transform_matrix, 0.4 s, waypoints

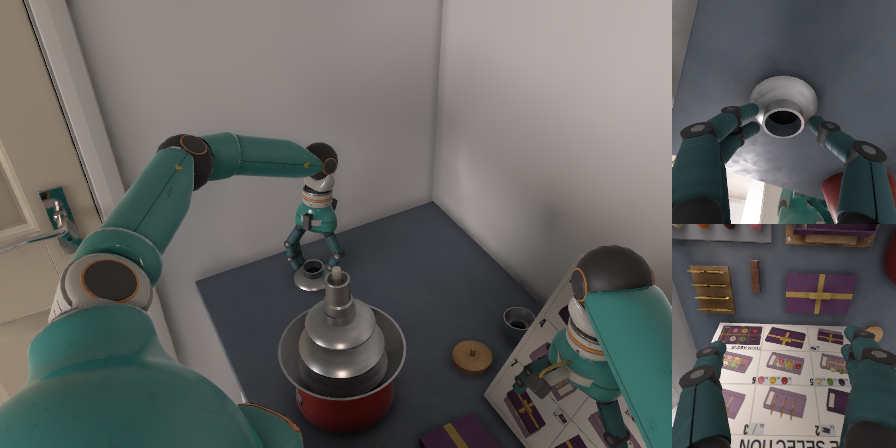R 493 -120 246, 0 0 -100, 0 100 0, 126, tips 0 -75 146, 12 74 147, -12 74 147. L 466 517 33, -21 -13 -97, 52 -85 0, 54, tips 0 36 145, 12 -35 146, -12 -35 147. Base. Camera 48 -389 924, 37 70 -62, 86 -50 -5
right matrix: -1.000 0.000 0.002 0.493 0.000 1.000 0.000 -0.120 -0.002 0.000 -1.000 0.246; gripper: 0.126; thumb: 0.000 -0.075 0.146; index: 0.012 0.074 0.147; middle: -0.012 0.074 0.147
left matrix: 0.827 0.523 -0.205 0.466 0.507 -0.852 -0.130 0.517 -0.243 0.004 -0.970 0.033; gripper: 0.054; thumb: 0.000 0.036 0.145; index: 0.012 -0.035 0.146; middle: -0.012 -0.035 0.147
base: 0.000 0.000 0.000

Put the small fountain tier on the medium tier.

left gripper: 0.023; thumb: 0.000 0.010 0.139; index: 0.012 -0.015 0.142; middle: -0.012 -0.013 0.143
